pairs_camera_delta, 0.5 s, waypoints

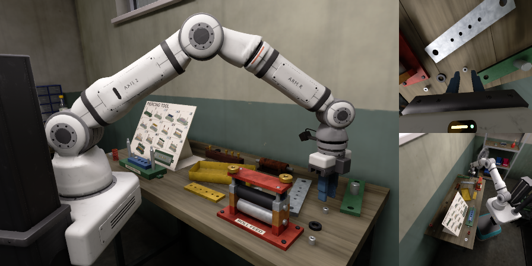R 345 166 669, 5 97 25, 87 -16 46, 27. Base. Camera 402, -5 -97 -25

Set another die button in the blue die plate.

position x=+1 y=+34 z=+8 | base forward=+0 left=+0 turn_left=+0.0
